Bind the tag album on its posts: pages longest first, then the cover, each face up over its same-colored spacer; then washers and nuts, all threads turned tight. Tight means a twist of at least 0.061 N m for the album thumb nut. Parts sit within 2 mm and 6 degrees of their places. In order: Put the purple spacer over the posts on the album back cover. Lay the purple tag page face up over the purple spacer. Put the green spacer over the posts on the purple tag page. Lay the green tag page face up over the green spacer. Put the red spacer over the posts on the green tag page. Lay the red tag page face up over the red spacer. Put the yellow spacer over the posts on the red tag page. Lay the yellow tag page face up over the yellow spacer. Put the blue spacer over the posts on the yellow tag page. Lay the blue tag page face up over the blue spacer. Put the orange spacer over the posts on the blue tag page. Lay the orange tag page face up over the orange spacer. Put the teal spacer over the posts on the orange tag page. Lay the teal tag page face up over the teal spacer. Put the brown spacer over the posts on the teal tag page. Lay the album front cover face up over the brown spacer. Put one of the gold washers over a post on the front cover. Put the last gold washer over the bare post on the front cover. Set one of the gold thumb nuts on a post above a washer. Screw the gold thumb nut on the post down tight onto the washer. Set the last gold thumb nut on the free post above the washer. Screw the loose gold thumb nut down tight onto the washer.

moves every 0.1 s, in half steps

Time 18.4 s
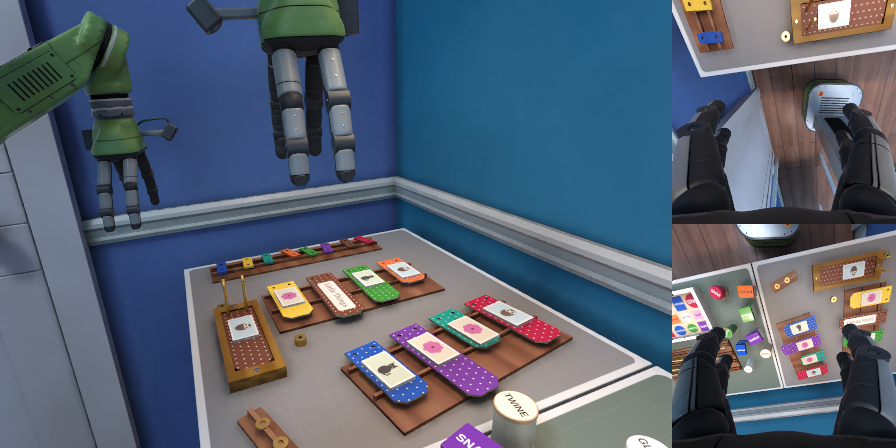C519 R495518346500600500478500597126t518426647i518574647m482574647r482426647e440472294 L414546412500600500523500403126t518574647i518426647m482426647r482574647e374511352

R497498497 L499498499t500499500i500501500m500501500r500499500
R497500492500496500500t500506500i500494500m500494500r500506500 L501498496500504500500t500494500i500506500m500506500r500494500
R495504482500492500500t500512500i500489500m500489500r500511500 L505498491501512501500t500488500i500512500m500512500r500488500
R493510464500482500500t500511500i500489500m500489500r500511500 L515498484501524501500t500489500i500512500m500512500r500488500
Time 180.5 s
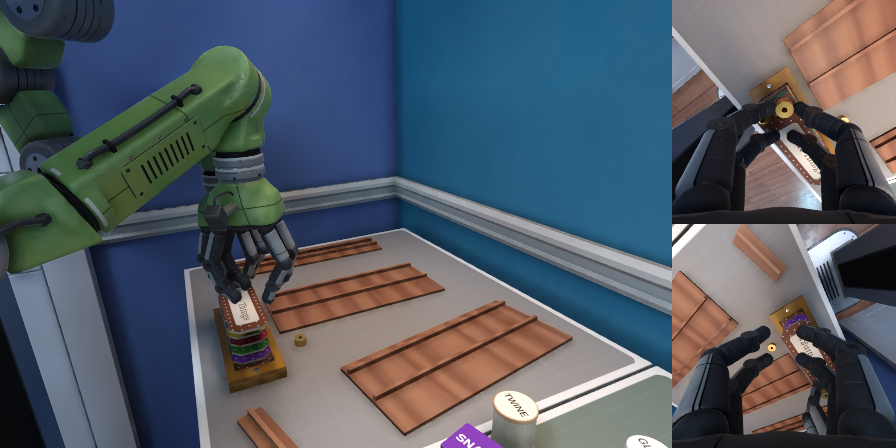C519 R471565372500600500401500514028t518478647i518522647m482522646r482478647e424527317 L455576406500600500599500487019t519518647i518482647m482488645r482512645e382529423

L518500503500380500500i500499500
L519500507500376500500m500497501r500503501
L516498511500376500500m500497501r500504501
L513498512500374500500m500496501
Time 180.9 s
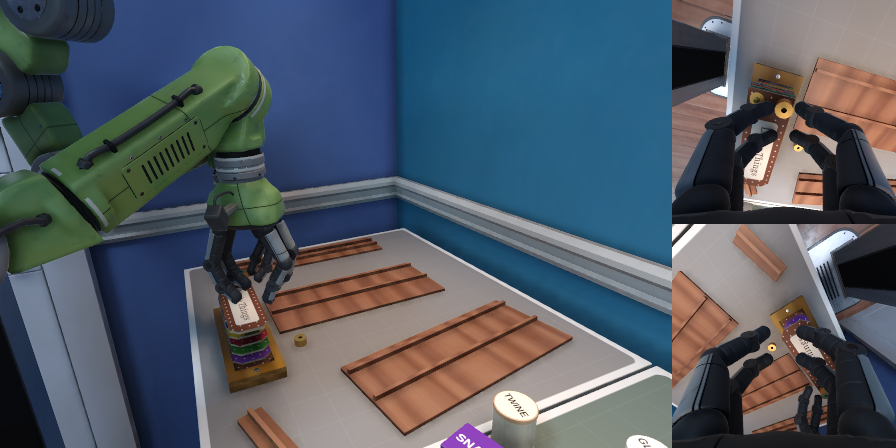C519 R471565372500600500401500514028t518478647i518522647m482522646r482478647e424527317 L459576407500600500574500567022t519519647i518481647m482484645r482515646e386534422

L508500515500374500500m500497501r500503501
L506500516500376500500e503508497
L501500517500376500500e497500497
L497500518500376500500e492496498
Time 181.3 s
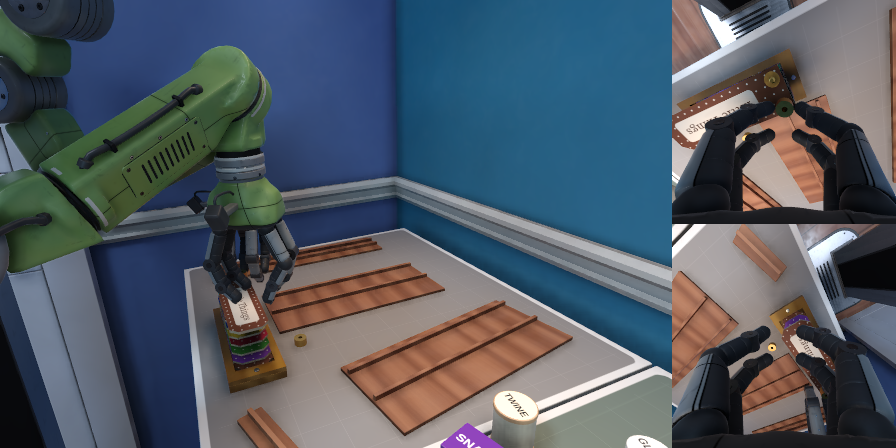C519 R472565372500600500401500514028t518478647i518522647m482522646r482478647e424527317 L461576411500600500494500600022t519519647i518481647m482482646r482518646e388536421

L493500517500374500500r500501500e490500499
L489498516500374500500e488500499
L486500513500374500500e484500499
L483500510500376500500e482500499
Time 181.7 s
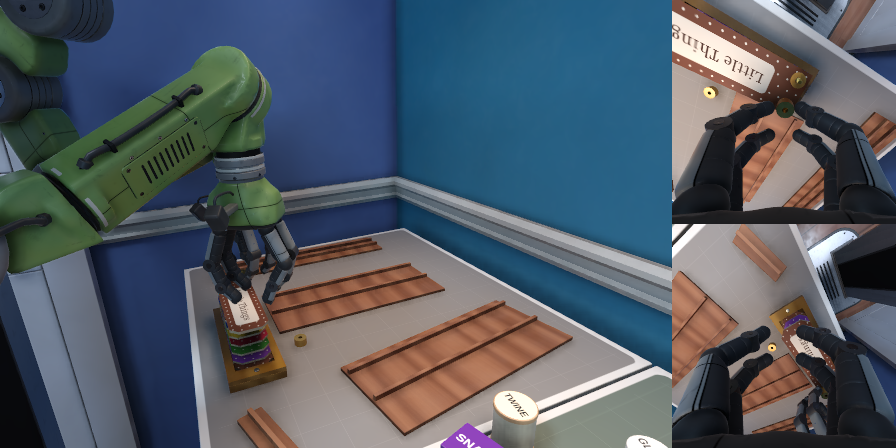C519 R471565372500600500401500514028t518478647i518522647m482522646r482478647e424527317 L459576414500600500418500558022t519519647i518481647m482482646r482519646e385536420

L481500507500376500500e483500501
L480500503500376500500e483500501
L482500499500382500500
L483500495500396500500
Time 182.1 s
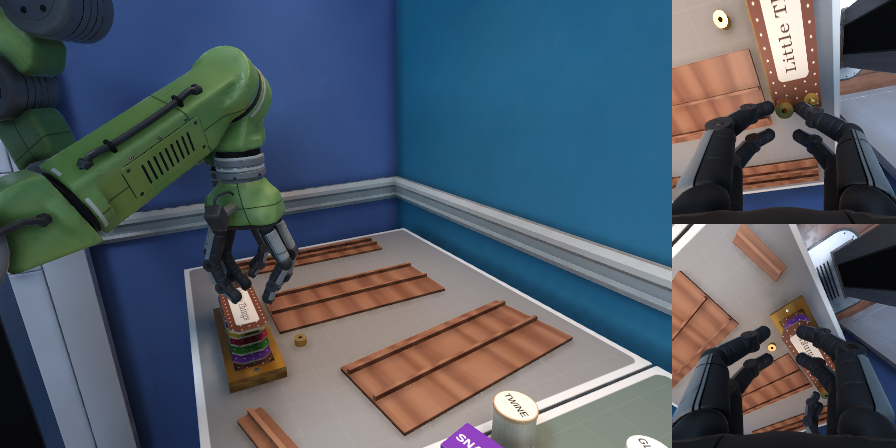C519 R471565372500600500401500514028t518478647i518522647m482522646r482478647e424527317 L455576415500600500403500475022t519519647i518481647m482482646r482519646e382536421

L491498495500436500500
L497500497500474500500
L500500500
hold
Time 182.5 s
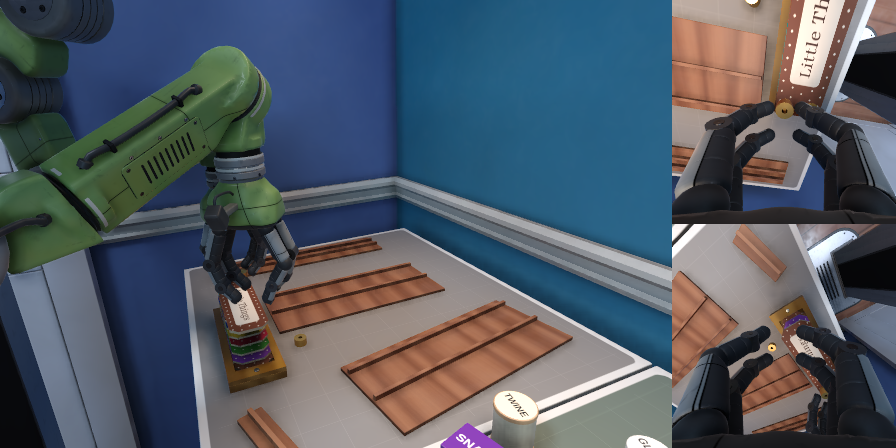C519 R471565372500600500401500514028t518478647i518522647m482522646r482478647e424527317 L454576414501600500414500448022t519519647i518481647m482482646r482519646e381538421

Lt500496500i500503500m500502500r500498500
Lt500497499i500503499
L500500500500504500500t500493497i500509497m500509497r500491497
L500500500500512500500t500499500i500502500m500503500r500497500
L504498501500526500500t500495498i500506498m500505498r500495498
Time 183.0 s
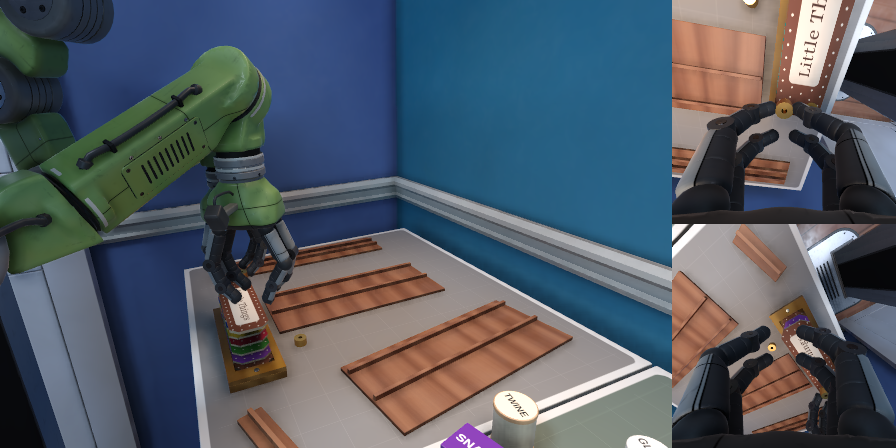C519 R471565372500600500401500514028t518478647i518522647m482522646r482478647e424527317 L454576414500600500413500451016t519516646i518484646m482487645r482513645e381538421

L510498503500562500500t500490497i500514495m500510496r500490496
L513500504500600500500t500486494i500520491m500515493r500484493
L516500501500620500500i500519492r500488495
L518500497500624500500t500487495m500508497
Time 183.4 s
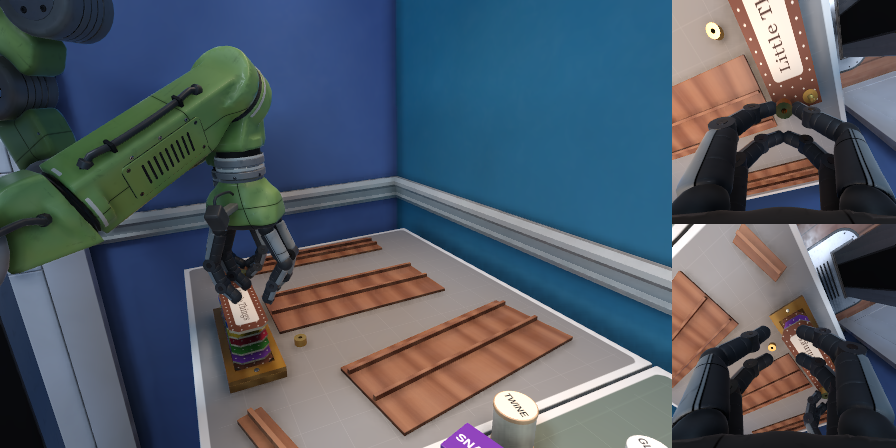C519 R471565372500600500401500514028t518478647i518522647m482522646r482478647e424527317 L456576415500600500400500510013t519514646i518485646m482494642r482506642e383535420

L517498492500626500500t500488496i500516494m500506498r500494498e512478501
L515498490500626500500t500489496i500515494m500505498r500495498
L512500487500626500500t500491497i500514495m500504499r500497499
L509500484501624498500t500492497i500512496m500501500r500499500
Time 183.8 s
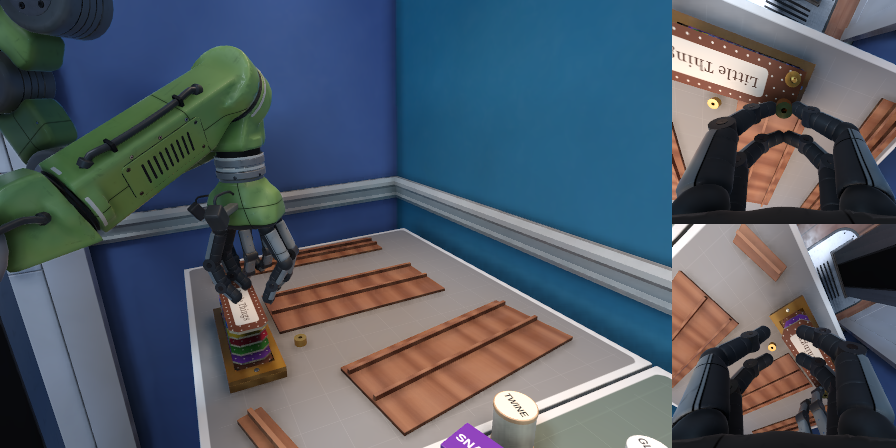C519 R471565372500600500401500514028t518478647i518522647m482522646r482478647e424527317 L460576413500600500445500584013t519514646i518485646m482494643r482506643e386531421

L504498480501624498500t500494498i500509497m500499501r500501501
L500500479500626500500t500495498i500508498m500498501r500502501
L495500482500626500500t500496498i500506498m500497501r500503501
L492500483500626500500t500497499i500505498m500496501r500504501
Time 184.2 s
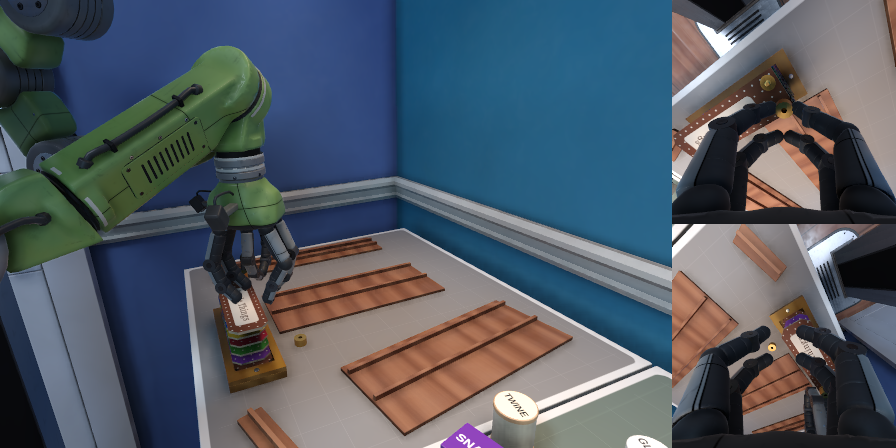C519 R471565372500600500401500514028t518478647i518522647m482522646r482478647e424527317 L460576409500600500531500595015t519515647i518484646m482492644r482508644e386528421

L488500484500624500500i500504498m500496501r500504501e492494506
L485500485500624500500i500506498m500498501r500502501e490502505
L484500491500624500500t499494498i500508498m500502500r500498500e488504505
L481500494500624500500t499493497i500510497m500505498r500496498e486502506
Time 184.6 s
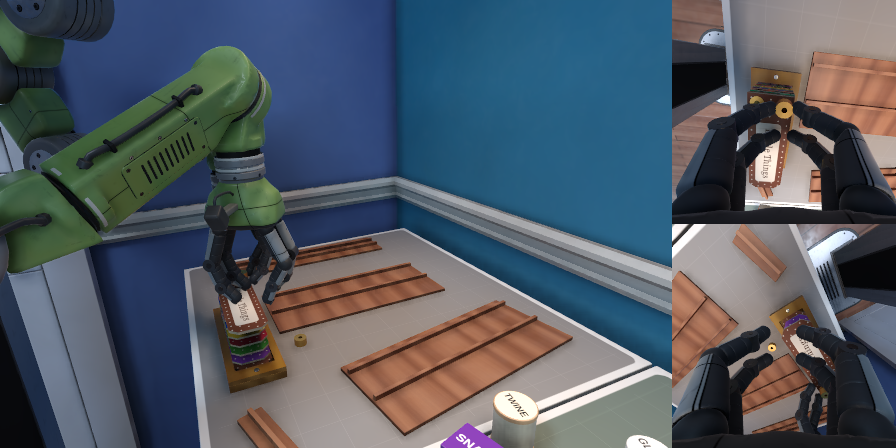C519 R471565372500600500401500514028t518478647i518522647m482522646r482478647e424527317 L457576406500600500597500526015t518515647i518484646m482490645r482511645e383527423

L482500499500618500500m500504498e484502504
L483500501500604500500t500494498i500508497m500501499r500499499e487504502
L489500501500566500500i500507498m500498501r500501501e493504502
Li500508497m500499501r500501501e498504499
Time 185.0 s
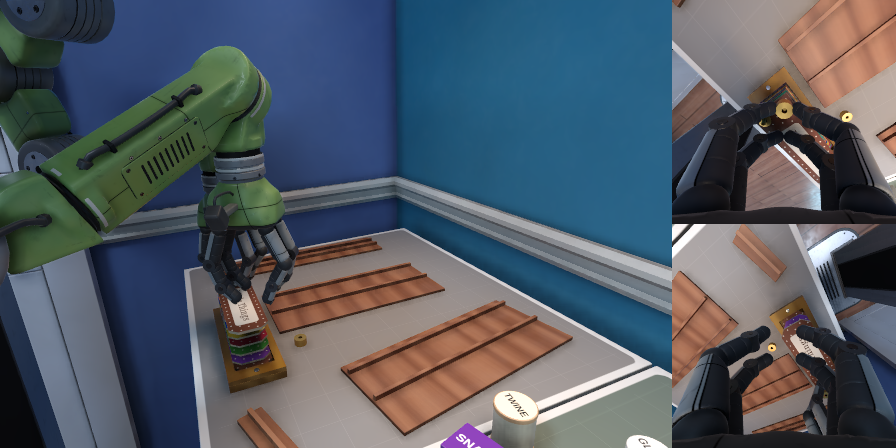C519 R471565372500600500401500514028t518478647i518522647m482522646r482478647e424527317 L455576406500600500595500468014t518515647i518485646m482492644r482508644e381528423

hold
hold
Lt500496499i500505498m500499500r500501500
L500500500500496500500t500499500i500502500m500499500r500501500
L500500500500488500500t500501500i500499500
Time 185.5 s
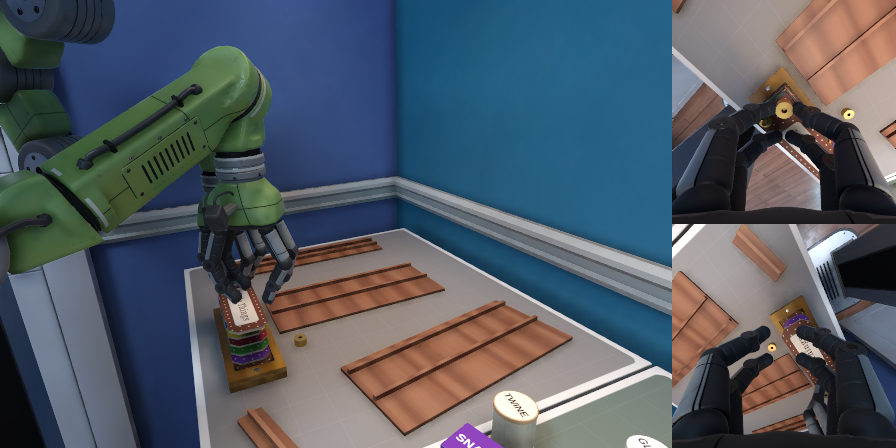C519 R471565372500600500401500514028t518478647i518522647m482522646r482478647e424527317 L455576406500600500594500467015t518516647i518484646m482491644r482510644e381528423

L502500499500474500500t500501500i500499500m500499500r500501500
L509500498500438500500t500502500i500498500m500498500r500502500
L515500500500400500500t500502500i500497500m500497500r500503500
L518500503500380500500t500502499
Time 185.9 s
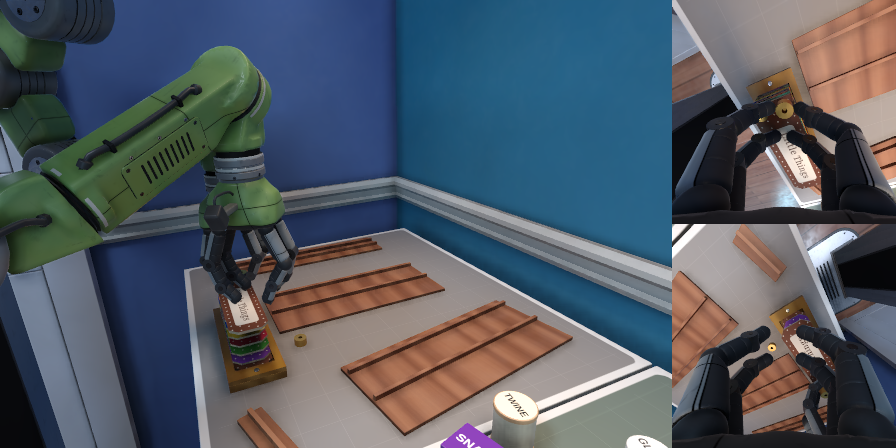C519 R471565372500600500401500514028t518478647i518522647m482522646r482478647e424527317 L456576406500600500600500508020t518518647i518482647m482489644r482512644e383531423

L519500507500376500500i500499500m500496501r500503501
L516500511500374500500m500495502r500504502
L513498512500374500500m500495502r500505502
L508498515500374500500m500496501e510510495
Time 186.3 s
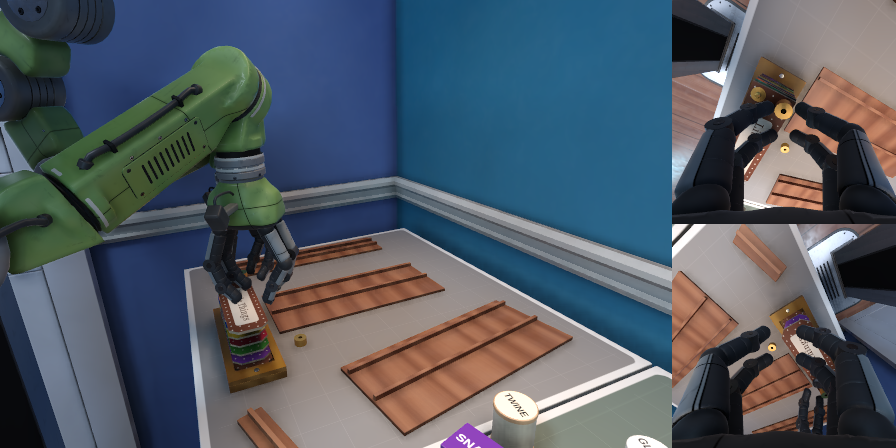C519 R471565372500600500401500514028t518478647i518522647m482522646r482478647e424527317 L460576408500600500557500582022t518519646i518481647m482484646r482516646e387535421

Re500498500 L506500516500376500500r500503501e504506495
L501500519500376500500m500498500e499500498
L497500518500376500500e494498498
L491500516500374500500e490496499
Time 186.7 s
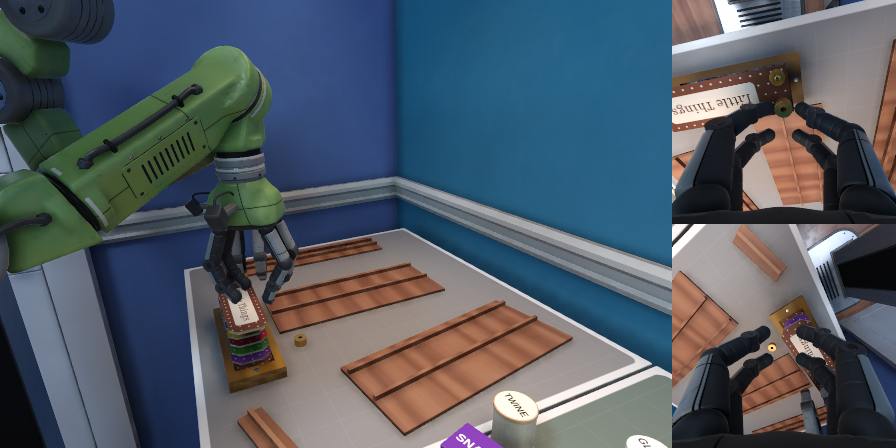C519 R471565372500600500401500514028t518478647i518522647m482522646r482478647e424527317 L460576412500600500461500592022t518519646i518481647m482482646r482518647e387536421

L489500516500374500500e488502499
Re500498500 L486498513500376500500e486504498
L485498510500376500500e484500499
L482500505500374500500
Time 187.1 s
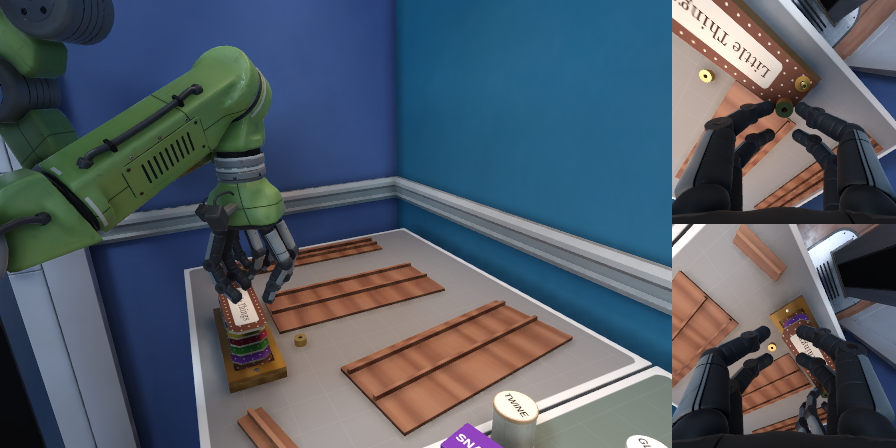C519 R471565372500600500401500514028t518478647i518522647m482522646r482478647e424527317 L458576414500600500408500539022t518519646i518481647m482481646r482518647e384536420

Re502506501 L480500503500376500500e481500501
L482500499500382500500
L483500495500396500500
L491500495500434500500
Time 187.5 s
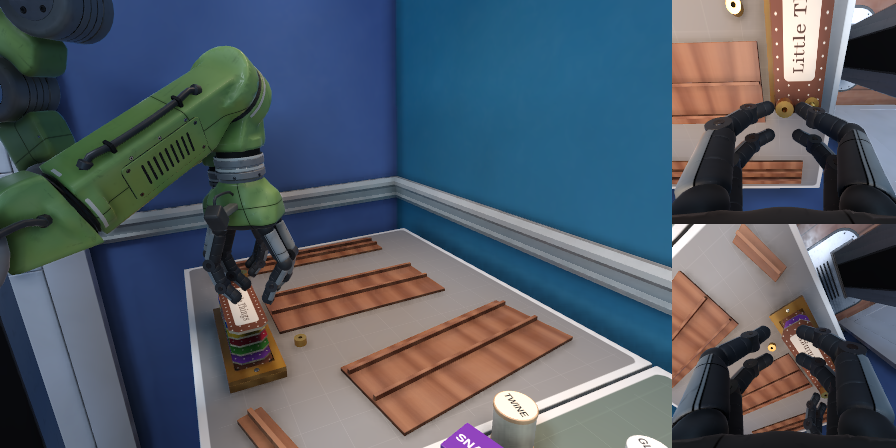C519 R471565372500600500401500514028t518478647i518522647m482522646r482478647e424527317 L454576414500600500412500452022t518519646i518481647m482481646r482518647e381538421

hold
hold
hold
Lt500496500i500505500m500504500r500496500
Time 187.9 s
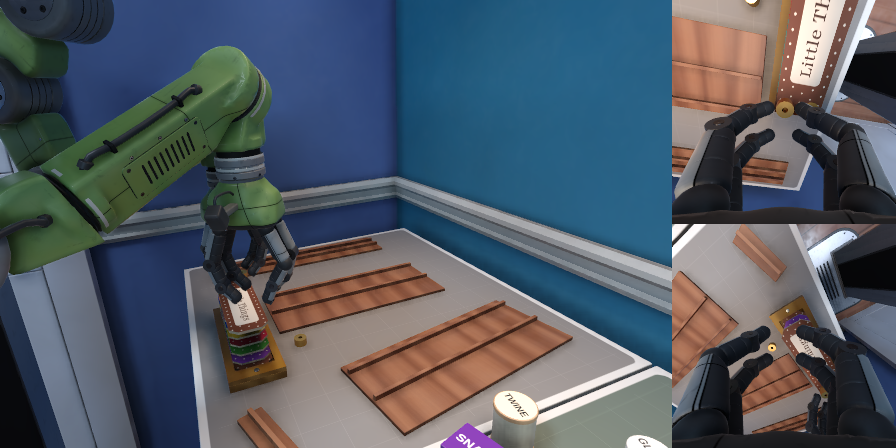C519 R471565372500600500401500514028t518478647i518522647m482522646r482478647e424527317 L454576414500600500414500448022t518519646i518481647m482481646r482518647e381538421

L498500499500504500500
L500500500500512500500t500496500i500504500
L503500503500526500500t500498499i500505498m500504499r500495498
L509500505500562500500t500493497i500513495m500511496r500488495
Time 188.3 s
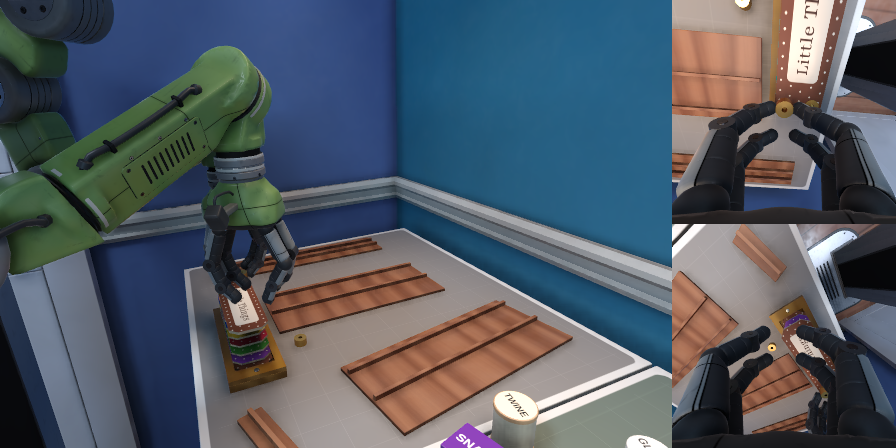C519 R471565372500600500401500514028t518478647i518522647m482522646r482478647e424527317 L454576415500600500408500461016t518516646i518485647m482486646r482513646e381538421

L515500504500600500500t500489495i500519492m500516493r500483492
L518498501500620500500t500489495
L518498497500624500500t500488495m500509496r500491496
L517498492501626498500t500488496r500492497
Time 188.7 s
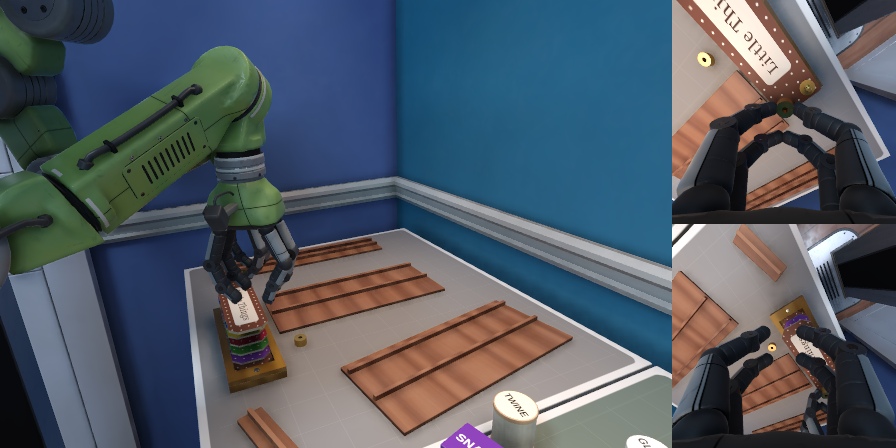C519 R471565372500600500401500514028t518478647i518522647m482522646r482478647e424527317 L458576415499600500409500542013t518515646i518486646m482493643r482505642e384535420

L516500488501626498500t500489496m500508497
L513498485500626500500i500516493m500507497r500493497e508478502
L509498482500624500500t500490497i500515495m500506498r500494498
L504500480500624500500t500491497i500513495m500504498r500496498
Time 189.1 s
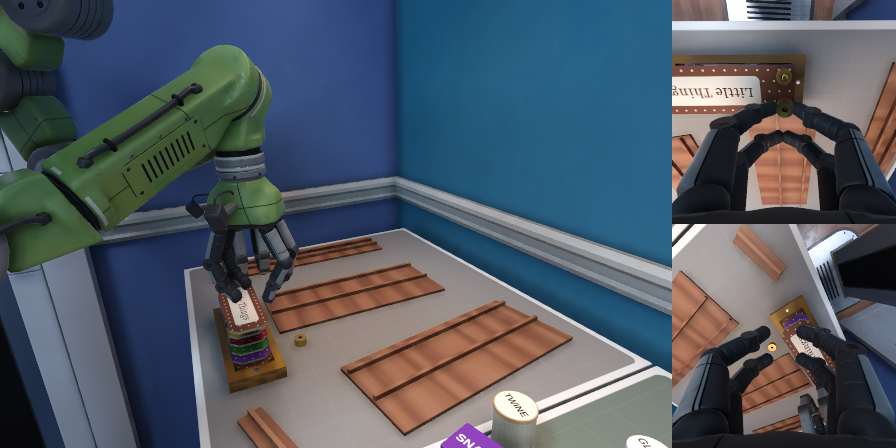C519 R471565372500600500401500514028t518478647i518522647m482522646r482478647e424527317 L461576411500600500476500597014t518515646i518486646m482493643r482505643e386530421

L500500479500626500500t500492497i500512496m500503499r500497499
L495498480500626500500t500494498i500509497m500501500r500499500
L493500481500624500500t500495498i500507497m500499500r500501500
L488500484500624500500t500496499i500506498m500498501r500502501e490494505
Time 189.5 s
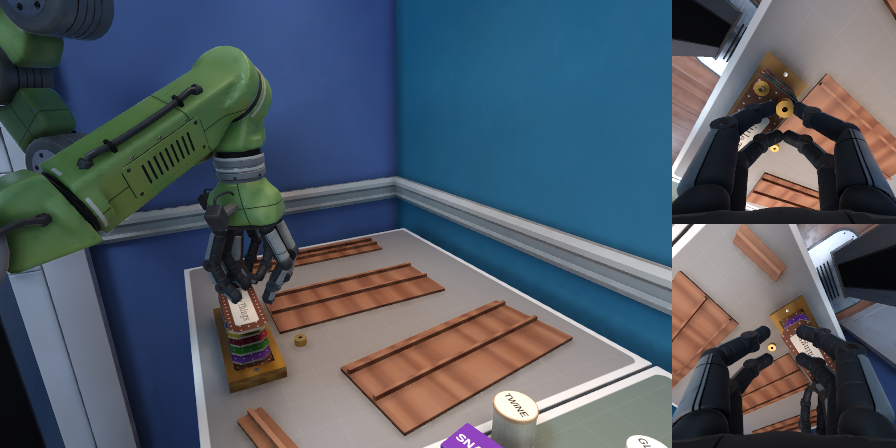C519 R471565372500600500401500514028t518478647i518522647m482522646r482478647e424527317 L460576407500600501560500580014t519516646i518485647m482492644r482506644e386527422

L483500487498624499500t500497499i500505498m500497501r500503501e488502505
L482500491500626500500e486504506
L481500494500624500500e486502506
L482500499500618500500e484502504
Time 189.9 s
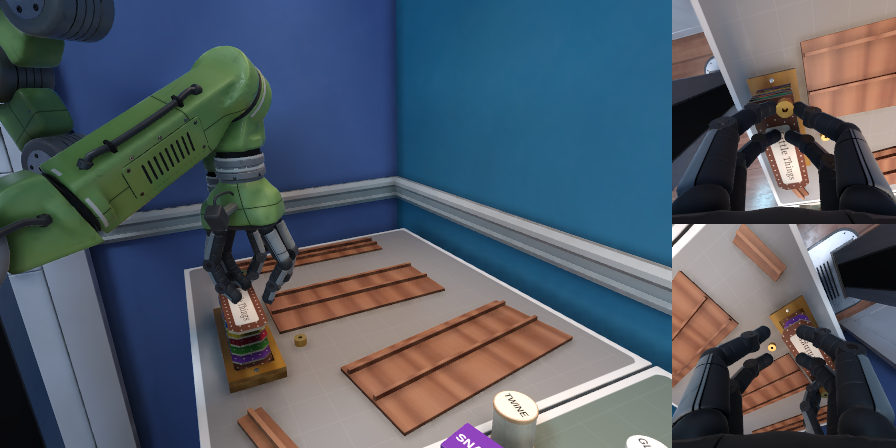C519 R471565372500600500401500514028t518478647i518522647m482522646r482478647e424527317 L456576406500600500600500504015t519516647i518485647m482490645r482509644e383527423

L483500501500604500500t500496498i500506498m500501500e484502504
L489500503500564500500i500507498r500499500e491502502
L496500501500526500500t500495498m500502499e498502499
Lt500494498i500509497m500503499r500497499
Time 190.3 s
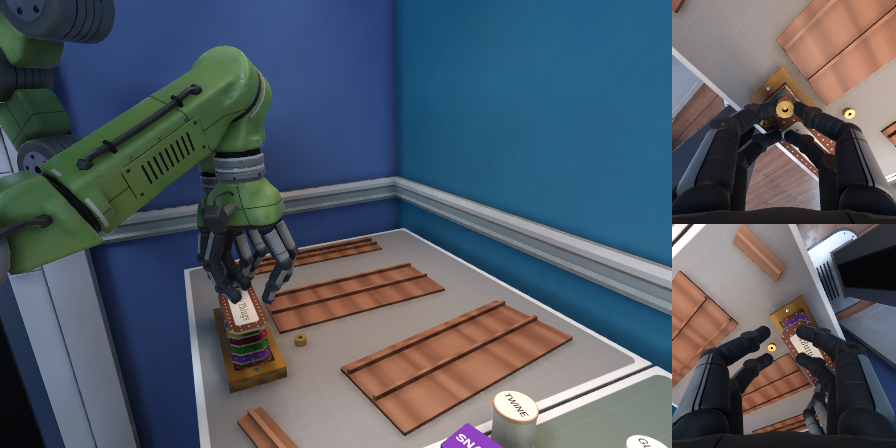C519 R471565372500600500401500514028t518478647i518522647m482522646r482478647e424527317 L454576406500600500594500465015t519516646i518485647m482491645r482508644e381528424

Lt500493497i500510496m500504498r500496498
Lt500495498i500508497m500502499r500497499
L500500500500498500500t500498499i500503499m500499500r500501500
L500500500500496500500t500501500i500499500m500498501r500502501
L500500500500488500500t500502500i500498500m500497501r500503501
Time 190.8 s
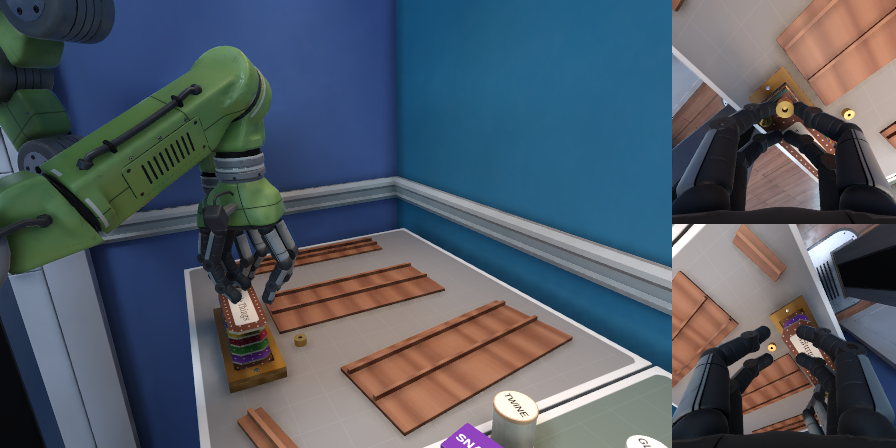C519 R471565372500600500401500514028t518478647i518522647m482522646r482478647e424527317 L454576406500600500595500468017t519517646i518484647m482491644r482508644e381528424

L502500499500474500500t500502500i500498500m500497500r500503500
L509500498500438500500t500502500i500498500m500497500r500504500
L515500500500400500500
L518498503500380500500
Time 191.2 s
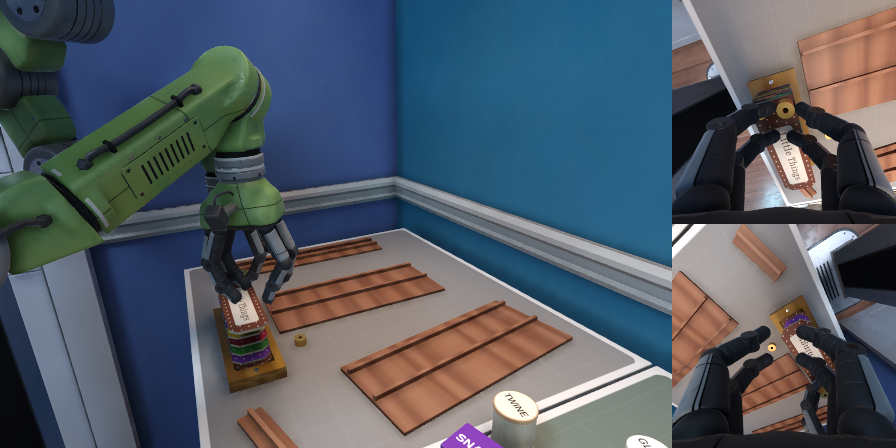C519 R471565372500600500401500514028t518478647i518522647m482522646r482478647e424527317 L457577406500600500598500519021t519519646i518482647m482488644r482511644e383530423

L519498506500376500500i500498500m500497501r500502501
L516500509500374500500t500499500i500499500m500495501r500505501
L513500514500374500500m500495502r500506502
L508500517500376500500m500496501
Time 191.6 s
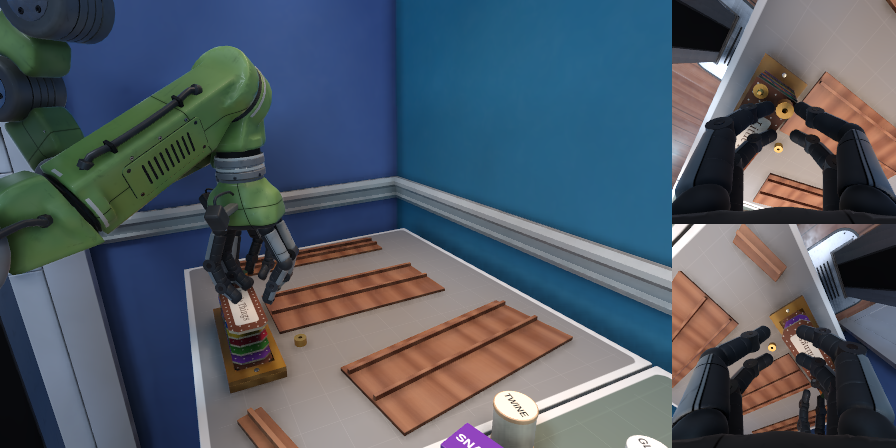C519 R471565372500600500401500514028t518478647i518522647m482522646r482478647e424527317 L460576408500600500547500588021t519518646i518481647m482484646r482516646e387535421

L505500518500376500500m500497501r500503501e506506495
L501500517500376500500e499498498
L497498518500374500500t500501500r500501500e495498496
L493500519500374500500r500501500e492502498
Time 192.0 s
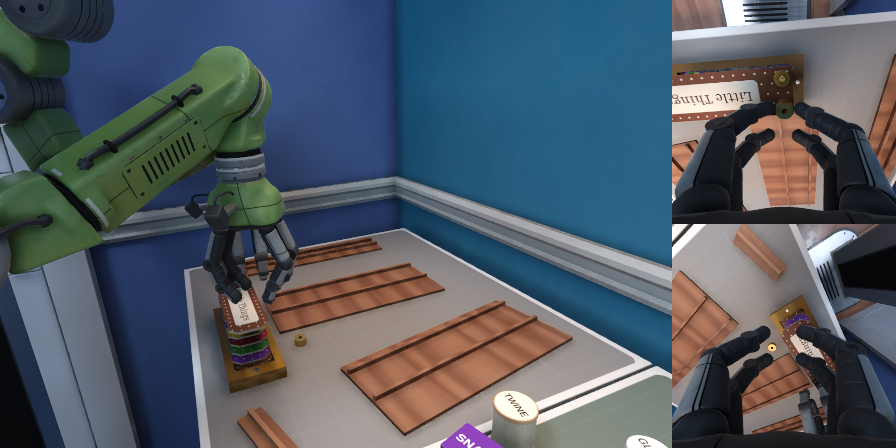C519 R471565372500600500401500514028t518478647i518522647m482522646r482478647e424527317 L460576412500600500461500592021t519519646i518481647m482482646r482518646e387536421

L489500516500376500500e488500499
L486500513500376500500e485500500
L483500510500374500500e484500499
L482498505500374500500e481500501
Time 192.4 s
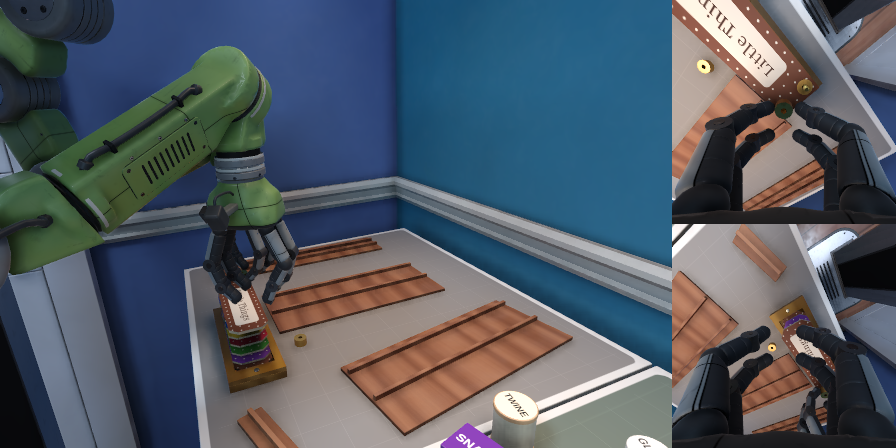C519 R471565372500600500401500514028t518478647i518522647m482522646r482478647e424527317 L457576415500600500401500517022t519519646i518481647m482482646r482519646e383536420

L480498503500376500500e481498501
L482500499500382500500
L485500496500396500500
L491500495500436500500
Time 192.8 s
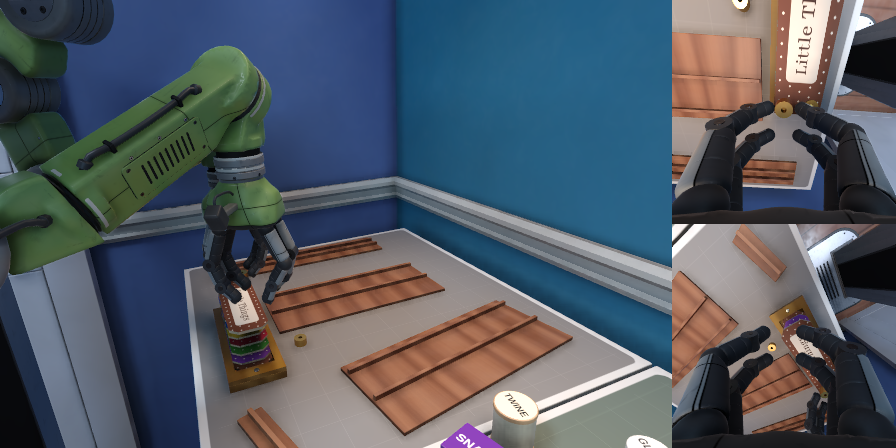C519 R471565372500600500401500514028t518478647i518522647m482522646r482478647e424527317 L454576414500600500412500452022t519519646i518481647m482482646r482519646e381538421

L496500499500474500500
hold
hold
L500500500502502501500t500498500i500503499m500502500r500498500
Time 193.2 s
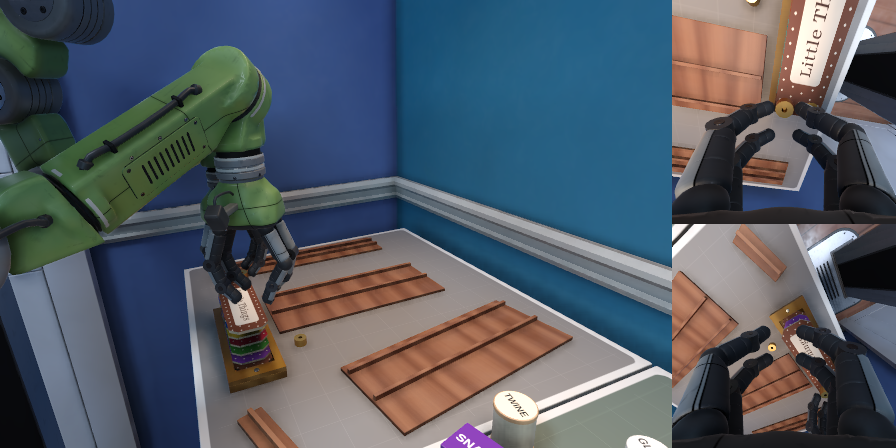C519 R471565372500600500401500514028t518478647i518522647m482522646r482478647e424527317 L454576414500600500415500448022t519519646i518481647m482482646r482519646e381538421

L500500500502504501500t500496500i500504499m500504500r500496500
L500500500500512500500i500504500
L502500501500526500500t500499500i500502500
L510500503500564500500t500495498i500510497m500508497r500492497
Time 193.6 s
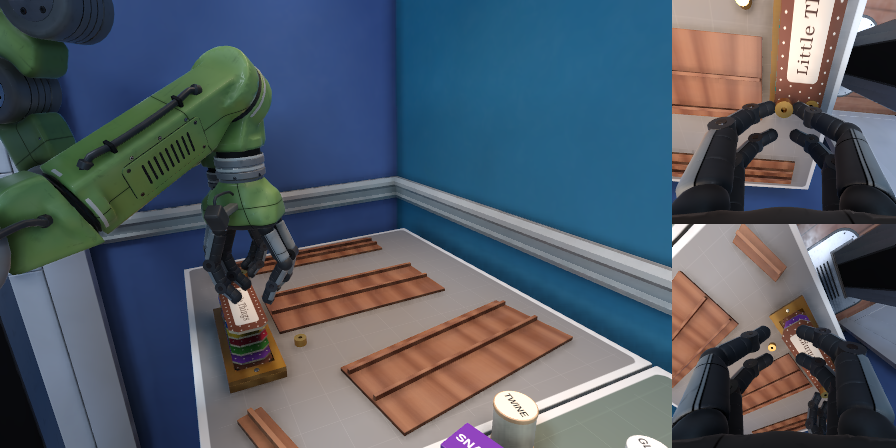C519 R471565372500600500401500514028t518478647i518522647m482522646r482478647e424527317 L454576415500600500408500460017t519516646i518484647m482485646r482515646e381538421

L515500504500600500500t500490496i500517493m500515494r500485494
L518500501500620500500t500488495i500519491m500517492r500483492e511478497
L518498497500624500500t500486495i500519492m500513494r500487494
L517498492500626500500t500487495i500517493m500509496r500491496
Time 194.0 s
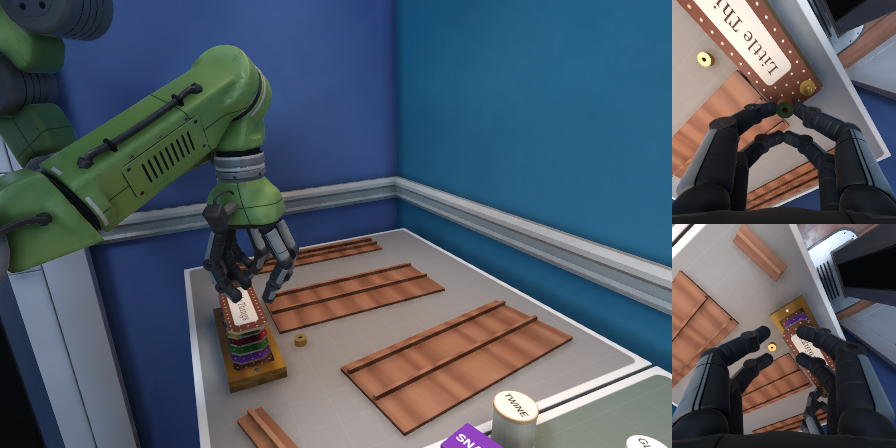C519 R472565372500600500401500514028t518478647i518522647m482522646r482478647e424527317 L458577415500600500409500542013t519515646i518486646m482494643r482506643e384534420

L515500490500626500500t500488496i500516494m500508497r500492497
L513498485500626500500t500490496i500516494m500506498r500494498
L509498482500626500500t500491497i500514495m500505498r500495498
L506500481500624500500t500493497i500512496m500503499r500497499
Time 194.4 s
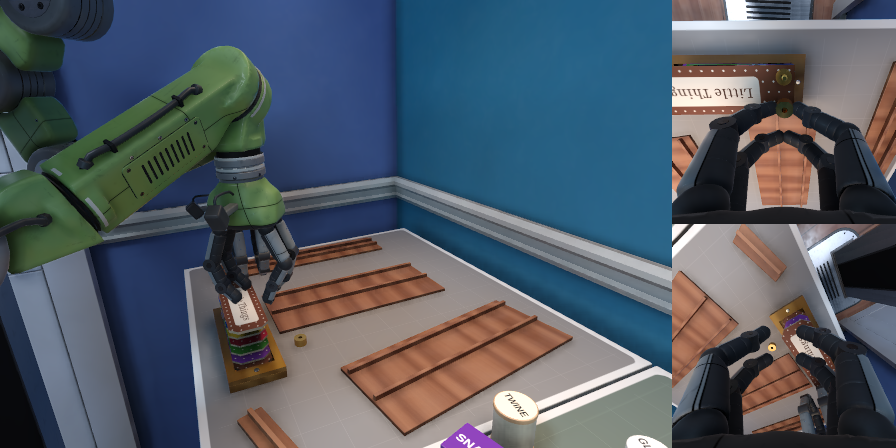C519 R471565372500600500401500514028t518478647i518522647m482522646r482478647e424527317 L461577411500600500476500597014t519515646i518486646m482494643r482506643e386531421

L502500480500624500500t500494498i500510497m500501500r500499500
L495498482500624500500t500495498i500508497m500499500r500501500
L493498481500626500500t500496499i500507498m500499501r500502501
L488500484500626500500i500505498m500498501r500502501e490492505
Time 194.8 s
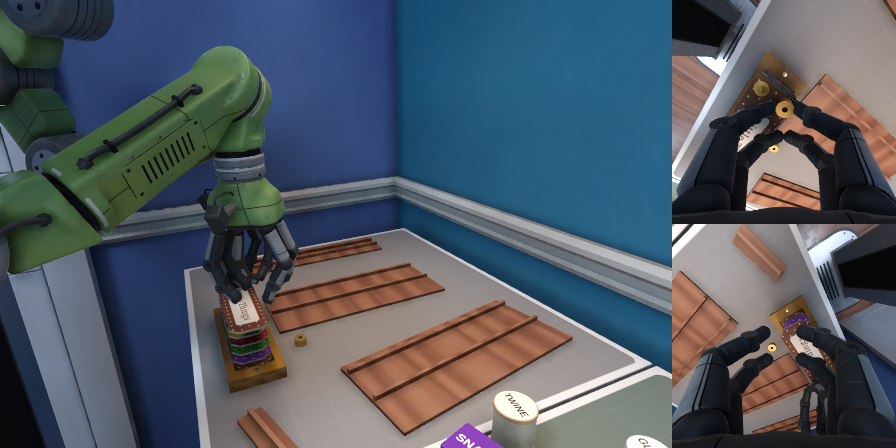C519 R471565372500600500401500514028t518478647i518522647m482522646r482478647e424527317 L460577408500600501560500580015t519516647i518485647m482492644r482508644e386527422

L485500485500626500500t500497499m500498501r500502501e490500505
L482500491500624500500i500504499m500498501r500502501e486504504
L481500494499624502500t500497499m500497501r500503501e486502506
L482500499499618502500t500498499i500503499e484502504
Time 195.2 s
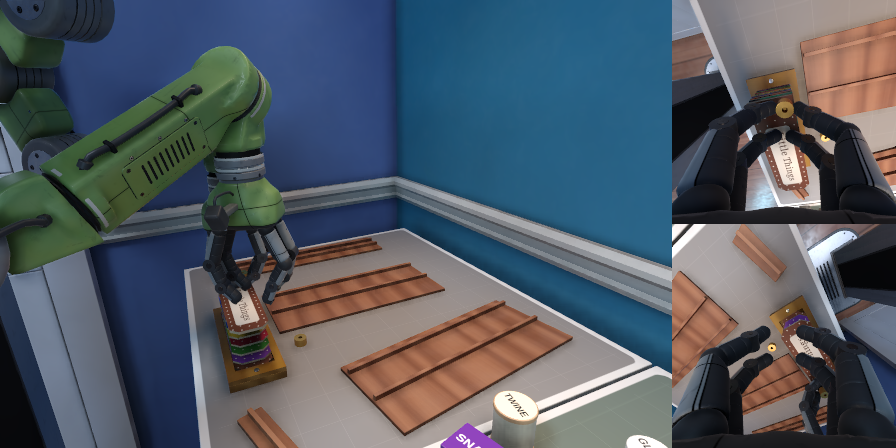C519 R471565372500600500401500514028t518478647i518522647m482522646r482478647e424527317 L456577406500600501600500504015t519516647i518485647m482490645r482510645e383527423

Re500498500 L483500501500604500500e486508504
L489500501500564500500e491506502
L496500501500526500500t500496498i500506498m500502499r500499499e498502501
Lt500494498i500508497m500504498r500496498
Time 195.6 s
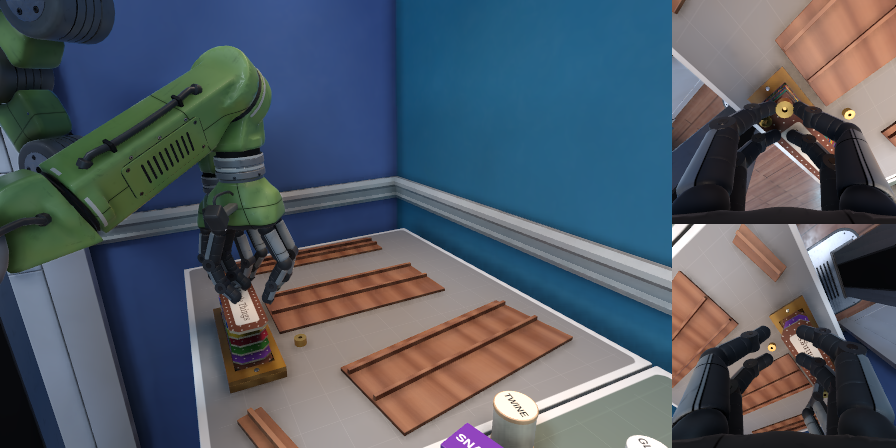C519 R471565372500600500401500514028t518478647i518522647m482522646r482478647e424527317 L455577406500600501594500465015t519516646i518485647m482490645r482511645e381528424

Lt500493498i500509497m500505498r500495498
Lt500495499i500508498
L500500500500498500500t500499499i500503499m500499500r500501500
L500500500500496500500t500501500i500499500m500496501r500504501
L500500500500488500500t500502500i500498500m500496501r500505501
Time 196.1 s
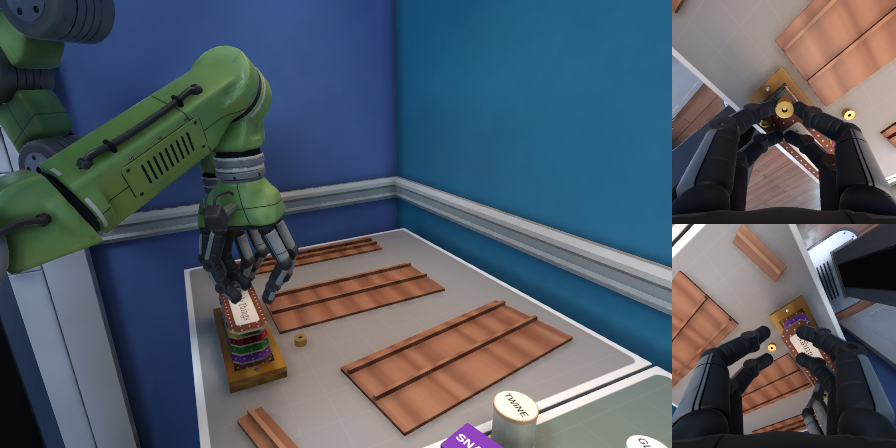C519 R471565372500600500401500514028t518478647i518522647m482522646r482478647e424527317 L455577406500600501594500467016t519516646i518484647m482492644r482509644e381528423

L502500499500474500500t500502500i500498500m500496501r500504501
L509500498500438500500t500502500i500498500m500497501r500503501
L515500500500400500500
L518498503500380500500m500498500
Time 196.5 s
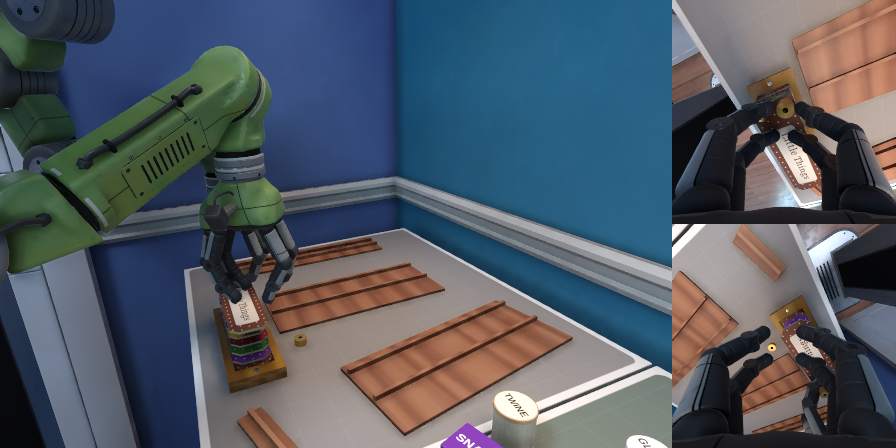C519 R471565372500600500401500514028t518478647i518522647m482522646r482478647e424527317 L456577406500600500600500507021t519519647i518482647m482488645r482513645e383531423

L517498505500376500500i500499500m500499500r500501500
L516500509500376500500t500499500i500499500m500496501r500503501
L513500514500374500500m500495501r500504501
L510500517501374498500r500504501
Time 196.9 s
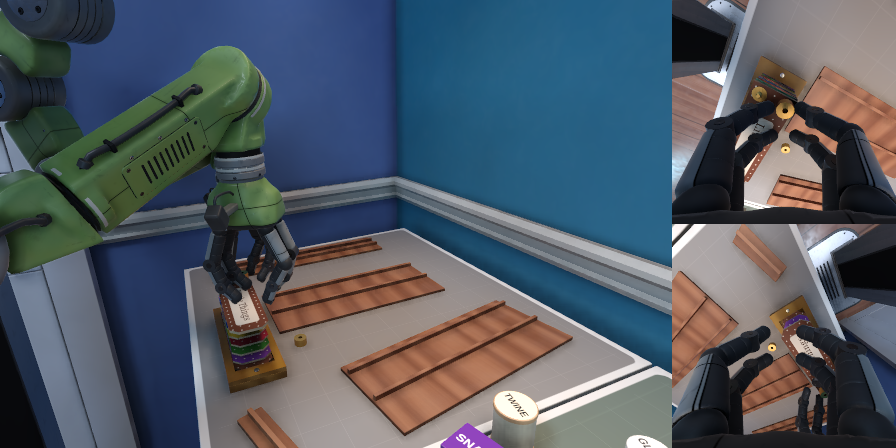C519 R471565372500600500401500514028t518478647i518522647m482522646r482478647e424527317 L460577408500600500557500582021t519518647i518481647m482485646r482515646e387535421

L505500518500376500500t500501500e503508497
L501500517500376500500t500501500r500502500e499498498
L497500518500374500500m500499500e494496498
L491500516500374500500r500501500e490500497
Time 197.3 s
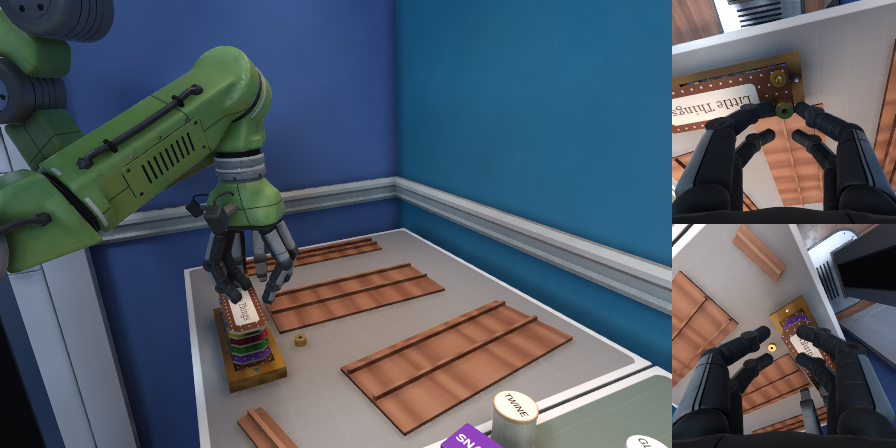C519 R471565372500600500401500514028t518478647i518522647m482522646r482478647e424527317 L460577412500600500472500596022t519519646i518481647m482482646r482518646e387536421

L489498516500376500500e488500499
L486500513500376500500e485498500
L483500510500374500500e484500499
L481500507502374501500e481500501
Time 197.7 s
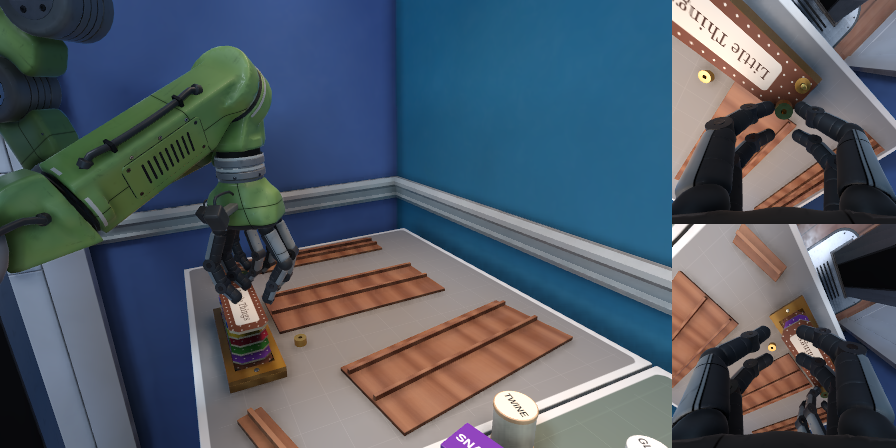C519 R471565372500600500401500514028t518478647i518522647m482522646r482478647e424527317 L458577414500600500408500539022t519519646i518481647m482481646r482518646e384536420

L480500503502376501500e483500501
L482500499500382500500
L483500495500396500500
L490498497500434500500
